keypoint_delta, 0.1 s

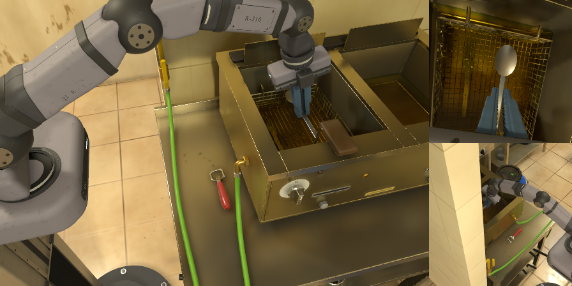R 215 567 603, 25 97 8, 94 -26 22, 9. Camera 774, -1 75 66, 100 2 0

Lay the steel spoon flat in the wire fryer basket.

R523543504518496503501499499
